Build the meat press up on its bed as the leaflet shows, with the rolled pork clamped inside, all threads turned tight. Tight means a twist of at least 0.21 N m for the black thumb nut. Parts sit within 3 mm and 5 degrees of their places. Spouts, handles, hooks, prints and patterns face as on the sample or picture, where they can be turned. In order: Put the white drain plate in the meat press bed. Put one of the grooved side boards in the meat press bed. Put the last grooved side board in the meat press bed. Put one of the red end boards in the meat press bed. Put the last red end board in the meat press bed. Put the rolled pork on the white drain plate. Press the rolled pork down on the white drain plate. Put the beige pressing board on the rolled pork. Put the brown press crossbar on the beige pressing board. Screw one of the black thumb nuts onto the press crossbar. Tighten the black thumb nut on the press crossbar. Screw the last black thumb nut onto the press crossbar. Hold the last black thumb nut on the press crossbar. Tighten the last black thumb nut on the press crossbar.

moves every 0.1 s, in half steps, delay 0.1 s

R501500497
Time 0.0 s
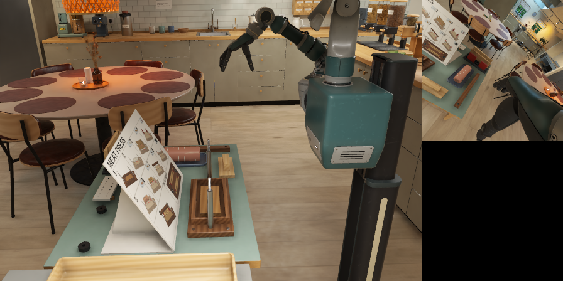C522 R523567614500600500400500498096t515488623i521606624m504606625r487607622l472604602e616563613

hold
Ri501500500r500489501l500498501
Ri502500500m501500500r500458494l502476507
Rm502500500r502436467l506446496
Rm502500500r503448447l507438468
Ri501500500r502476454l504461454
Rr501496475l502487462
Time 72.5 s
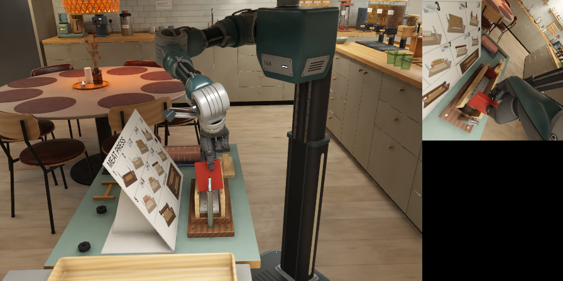C522 R499605474508599490497510599008t515536623i524559625m507559625r490543556l478542551e470534526

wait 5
R501500502
hold
hold
hold
R503500501502500503500e503514501
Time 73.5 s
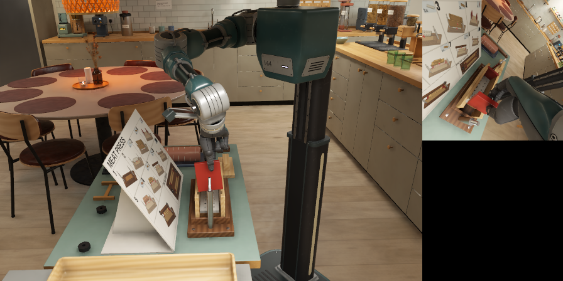C522 R499606474508599490497511599008t515536623i524559625m507558625r490543556l478542551e469535526

R503502501505498504500e509520492
R503504498509498504500e517520485
R502506496513498506500
R503510498509498506500
R504510500
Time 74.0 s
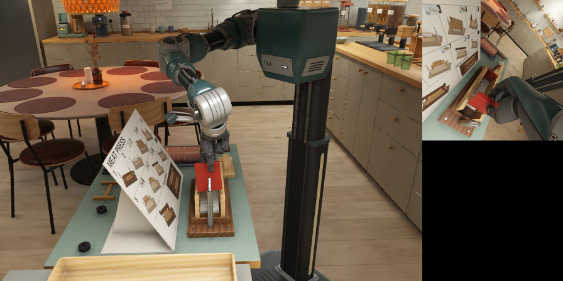C522 R499607474505600496495504600008t515536623i524559625m507559625r490543556l478542551e472539524

R503510501502500503500e508518497
R503510501500500504500e508524497
R507510500500500507500e508520497
R508508502499500510500e506514499
R508506502e507510493
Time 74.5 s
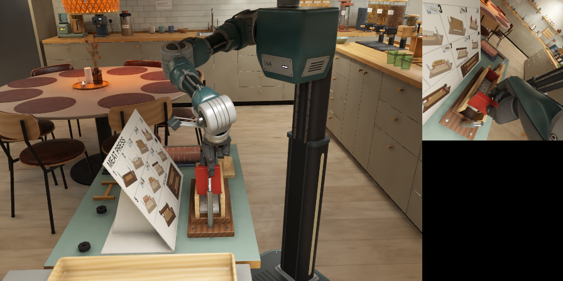C522 R499610474500600498495502600008t515536623i524559625m507559625r490543556l478542551e475543522

R507504500500500504500e504504500
hold
hold
hold
R501502502
R503508501498500501500
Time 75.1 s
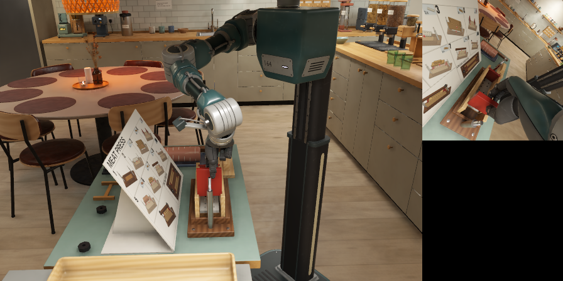C522 R500611474497600498495502600008t515536623i524559625m507559625r490543556l478542551e476545522

R504522502496500500500
R502532503491500501500
R500542504487500501500e493530519
R501548506486498500500e493542523
R502552503490498499500e500542519
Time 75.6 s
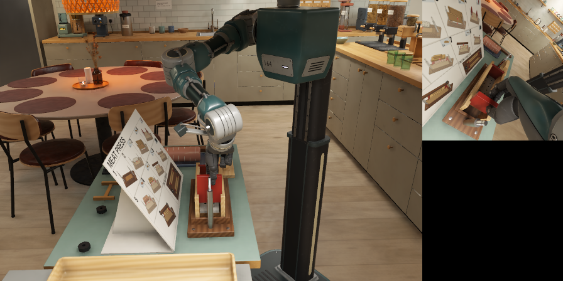C522 R500617474496600492495508600008t515536623i524559625m507558625r490543556l478542551e475549524

R503548501496500500500
R502540499
R503528501e509524504
R503518501e509524506
R501508502t501512496m499493497e506518506
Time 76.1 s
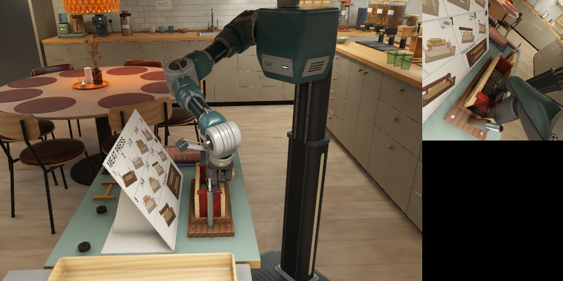C522 R500629474497599488495512599008t515536624i524559625m507558625r490543556l478542551e476557526

hold
R503502501
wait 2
Rt501506498i499498499m500497499
R503500501t500501500i500500501m500499500
R503498501t500499500i500501500m500501500
Rt500499500i500502500m500502500
R503494501t500498500i500502500m500503500
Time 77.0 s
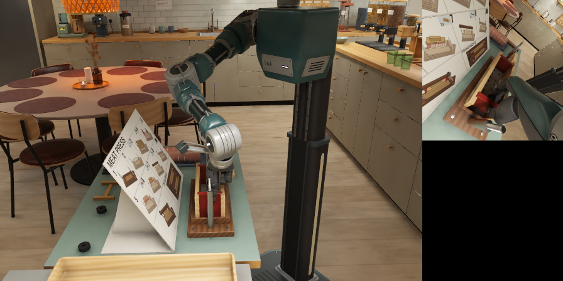C522 R500630474496599487495512599010t515534624i524559626m506559625r490543556l478542551e477559527

R503486501t500498500i500503500m500503500
R501470502t500497500i500503500m500503500
R501454502t500497500i500503500m500503500r500499502l500499504
R500442500t500497500i500503500m500503500r500498506l500499503
R503438501r500499504l501498506
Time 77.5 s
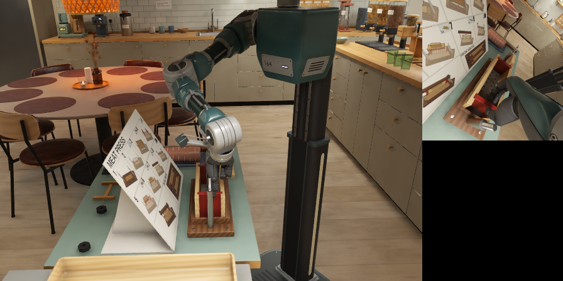C522 R500624474496599487495513599017t515531624i524563625m506563625r490543556l478541551e475557528

R503440501r500499503l500499503
R503448501r500498503e488464496
R502464499r500498504l500500502e492462491
R502482499e496472493
R503494501
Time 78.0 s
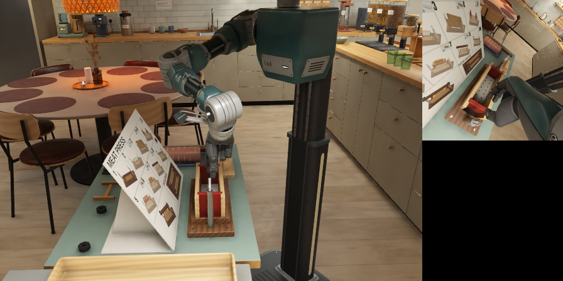C522 R500610474496599487495513599021t515529624i524565625m506565625r490539563l478540557e472549527

Rt500499500r500501501l501500502
Rr500501501
R503500501r500501501
Rt500497500i500503500m500504500
R503496501t500491500i500509500m500509500
R503490501t500486500i500514500m500514500
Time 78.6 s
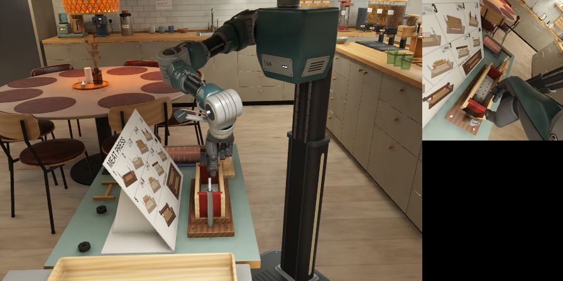C522 R500609474496599487495512599023t515528624i524566625m506566625r490540566l479539559e472547527

R502478503t500483500i500517500m500517500
R500468512t500482500i500518500m500518500
R493462530t500481500i500518500m500518500e475460516
R485464552502500499500t501482500i500518500m500518500e459436533
R476476579t501486499i500510500m500513500e451428550
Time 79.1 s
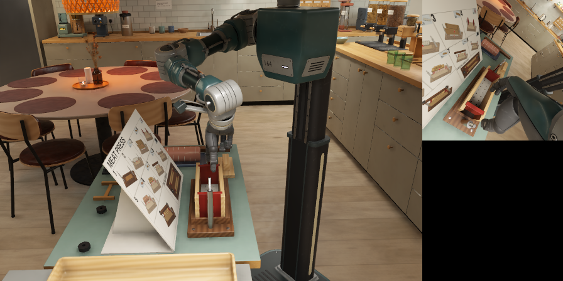C522 R499603477496599487494512599071t514504624i524590626m506590625r490540566l479539559e469543529

R471492601503502498500i500507499e447444571
R467500613506502499500t500497500e449458584
R467506617506500499500e456460584
R468514614506500499500e460474591
R468522612e468496596
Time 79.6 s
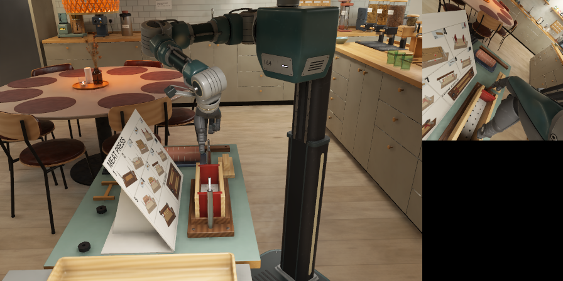C522 R491601504497599490495510599096t515490624i524603625m506603625r490540566l479539559e455528547

R469532609506502499500e471508601
R469540609e480512597
R471546608504500500500
R470546606504500500500
R470548606506500499500
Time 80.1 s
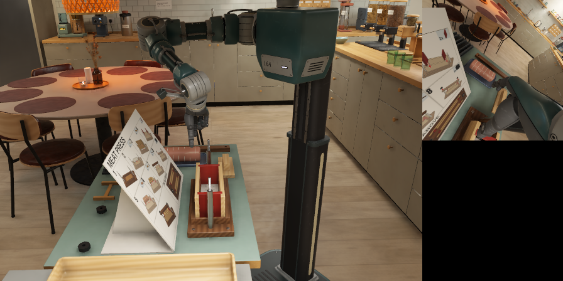C522 R481610533498600494496506600096t515490624i524603625m506603625r490540566l479539559e448529574

R470546606
R472546607504500500500
R471546605504502500500
R471546598504502500500
R475544589504500500500
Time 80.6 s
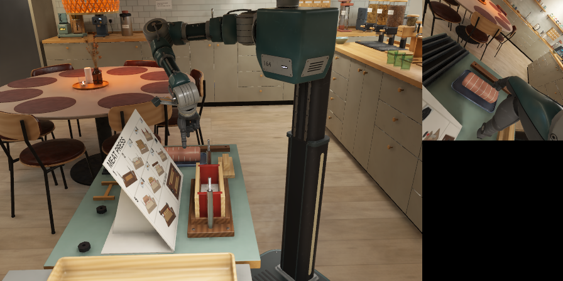C522 R472623562499600497496503600096t515490624i524604625m506603625r490540566l479539559e451533601

R483536567
R489526542
R495516522
hold
hold
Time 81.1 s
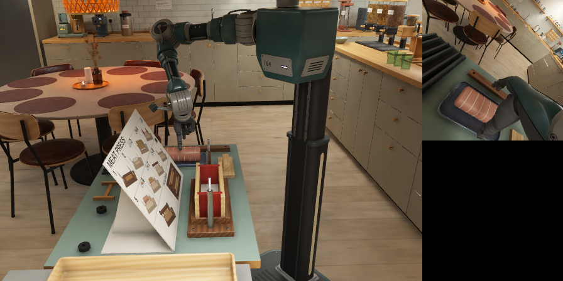C522 R467632578500600499496501600096t515490624i524604625m506603625r490540566l479539559e455534614

R502500499
hold
hold
hold
R503510498t500507500i500493500m500494500
R503522498t500513500i500488500m500489500
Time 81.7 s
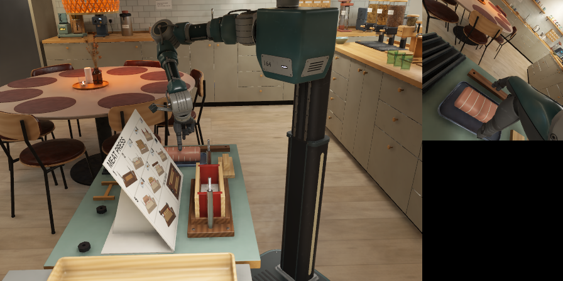C522 R467632578500600499496501600096t515490624i524604625m506603625r490540566l479539559e455534614

R502534499502500499500t500513500i500487500m500488500e501528490
R502538499t500512500i500488500m500488500e504534495
R503532501t500513500i500487500m500488500e504526500
R503520501t500514500i500487500m500488500e501514494
Rt500512500i500488500m500488500e500504496
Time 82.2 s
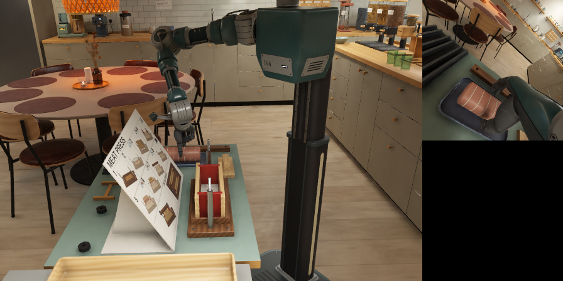C522 R467641578500600500496500600063t515508624i524585625m506586625r490540566l479539559e455541612

Rt500501500i500488500m500488500
Rt500499500i500499500m500501500
R502500499t500507499i499499499m500500499r500500499l500500499
Rt501516498i499499499m500499499r500500497l500500497
Rt501518498i499495499m500494498
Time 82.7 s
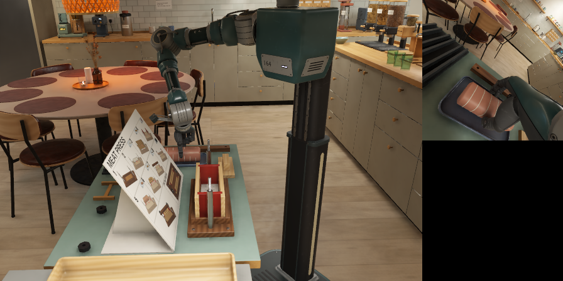C522 R467642578500600500496500600051t515512624i524577625m506578625r490540566l479539559e455541611

Rt501515498i499493499r500500497
Rt501515498i499490499m500491498r500500497l501501498
Rm500491498l501501498
Rt501515498r500500497l501501498
Rr500500497l500500498
hold
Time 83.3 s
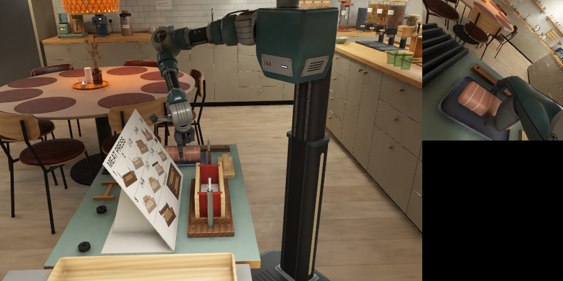C522 R467642578500600500496500600046t515516624i524577625m506577625r490540560l479541554e455541611

Rr500501497l500500498
R502498499
R503494498
R504482500r499501499l500501499
R503466501
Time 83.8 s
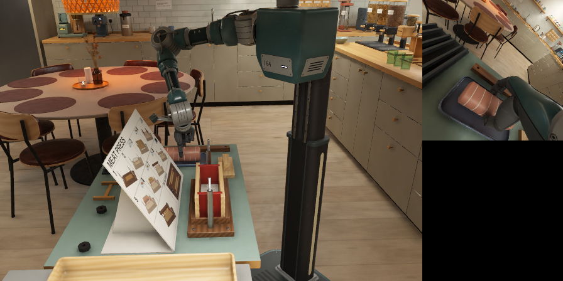C522 R467641578500600500496500600046t515515624i524577625m506577625r491541557l479541552e455541611

R502444499
R502426496501502502500r500502499
R504414488501506502500
R501410476500512500500
R501410452500522500500
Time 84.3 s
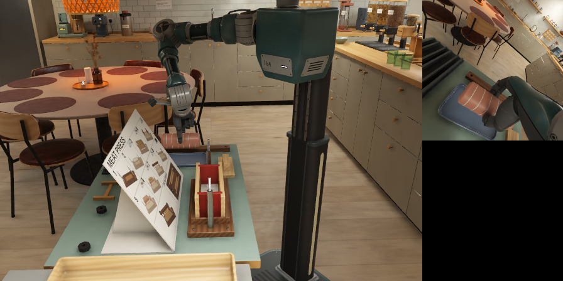C522 R467624577500600500499500600046t515515624i524577625m507577625r490543556l478542551e456534617

R502414431499532503500
R504418412499540503500
R507420401501546502500e474472431
R513428396501550502500e474476424
R518442392502554503500
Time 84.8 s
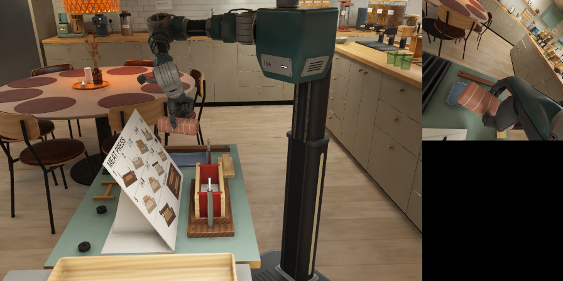C522 R467602556498600501533500594046t515515624i524577625m507577625r490543556l478542551e452527606

R528466390501558502500
R535488386499560503500e488502416
R543508384499562503500e494510414
R550520384502564503500e499522418
R558528389501564502500e503526425
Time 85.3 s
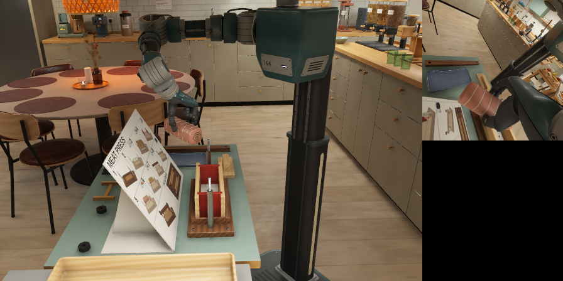C522 R476597526497600504578500563046t515515624i524577625m507577625r490543556l478542551e448526583

R564528392501562502500e506530435
R567530399501560502500e510532440
R567532411499554503500e510528449
R555536430498542501500e511528460
R541540453498530501500e509528473
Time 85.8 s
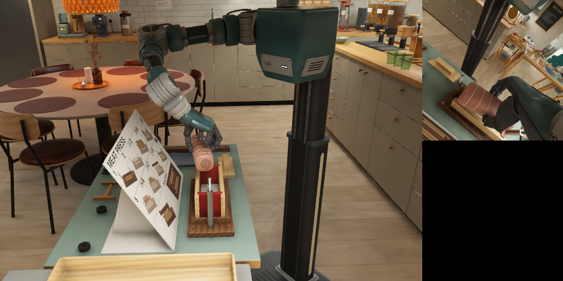C522 R493605499499600508599500514046t515515624i524577625m507577625r490543556l478542551e450534565

R523538476498518501500e507522484
R509532492498508501500e504520495
R503520498e502512496
R504510500
hold
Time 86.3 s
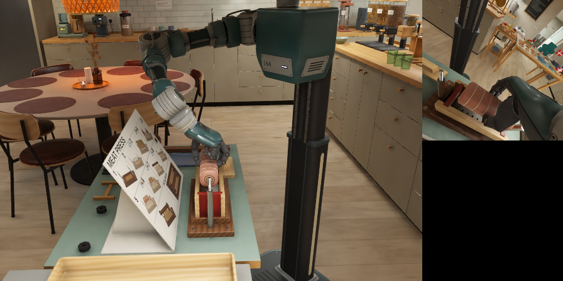C522 R497613494500600508600500503046t515515624i524577625m507577625r490543556l478542551e452539560

R503498501
hold
hold
hold
R503500498i500492499m499493499l500500499
R503506498
